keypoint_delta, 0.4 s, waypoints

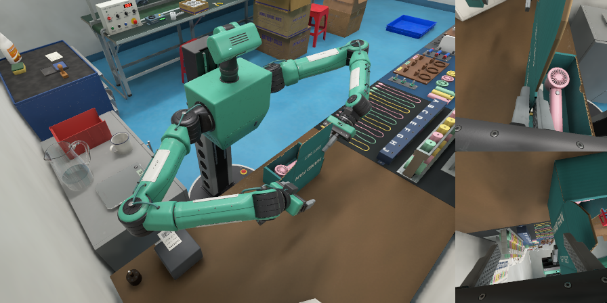R 201 746 515, 61 57 55, -67 1 74, 90. L 334 751 728, -65 57 -51, -62 0 79, 6. Base. Camera 931, -4 72 69, 100 5 0

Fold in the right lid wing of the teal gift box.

R476505568500501495504502498 L498501501505501493498501503 B500500500
